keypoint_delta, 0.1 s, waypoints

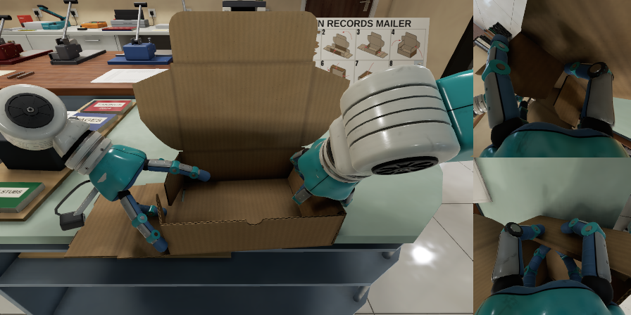R 128 256 288, 1 81 59, -71 42 -57, 23, tips 0 -24 121, 27 0 120, 0 13 113, -10 0 114. L -105 276 260, 70 71 2, -71 70 -2, 96, tips 0 32 120, 80 0 120, 0 -78 121, -90 0 113. Base. Head 1 35. Camera 1049, 0 58 82, 100 0 0

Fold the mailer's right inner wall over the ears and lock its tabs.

R510513501484507490505494507t500520488i467500482m500484493r516500490 L502502499497504502503498500t500505501i496500502m500501500r506500504 E499500
